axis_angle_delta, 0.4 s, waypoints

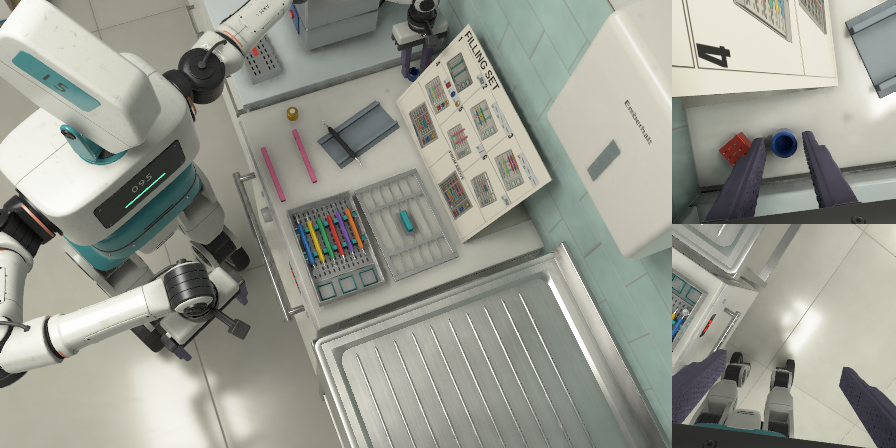R 430 -92 345, 0 0 -100, 0 -100 0, 128. L 237 757 35, 11 -6 -99, -44 -90 0, 42. Base. Camera 746 -164 1576, -22 28 -93, 73 68 3

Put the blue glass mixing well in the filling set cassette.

right position: 0.0 0.0 0.0
left position: 0.0 0.0 -0.6; rotation: 0.37 0.64 -0.67 0.7; gripper: 0.2
base: 0.0 0.0 0.0
